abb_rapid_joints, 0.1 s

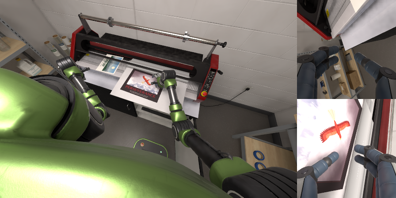R joints -30 27 80 11 -95 -8, 637 165 1067, 55 60 -58, 52 30 80, 30, tips 0 -24 145, 12 23 147, -12 23 147. L joints 56 24 99 1 -111 -4, 444 735 1140, 49 62 -61, -38 -48 -79, 30, tips 0 24 145, 12 -23 147, -12 -23 147. Torso joints 765. Camera 95 25 1752, 44 16 -88, 34 -94 0
T_ROB_R: MoveAbsJ [-30.0,26.8,80.4,11.2,-94.7,-8.3], vmax, fine, tool0;
T_ROB_R: g_MoveTo 29.8;
T_ROB_R: Set_thumb [0.0,-24.0,145.2];
T_ROB_R: Set_index [11.5,22.9,146.7];
T_ROB_R: Set_middle [-11.5,22.9,146.7];
T_ROB_L: MoveAbsJ [55.7,23.9,99.2,1.0,-110.7,-3.8], vmax, fine, tool0;
T_ROB_L: g_MoveTo 29.5;
T_ROB_L: Set_thumb [0.0,23.8,145.4];
T_ROB_L: Set_index [11.5,-22.8,146.7];
T_ROB_L: Set_middle [-11.5,-22.8,146.7];
Set_torso [764.9];

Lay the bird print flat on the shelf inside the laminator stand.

T_ROB_R: MoveAbsJ [-33.0,36.6,63.9,7.8,-89.7,-18.7], vmax, fine, tool0;
T_ROB_R: g_MoveTo 29.9;
T_ROB_R: Set_thumb [0.0,-24.5,145.2];
T_ROB_R: Set_index [11.5,23.2,146.8];
T_ROB_R: Set_middle [-11.5,23.2,146.8];
T_ROB_L: g_MoveTo 29.4;
T_ROB_L: Set_thumb [0.0,23.7,145.2];
T_ROB_L: Set_index [11.5,-22.6,146.8];
T_ROB_L: Set_middle [-11.5,-22.6,146.8];
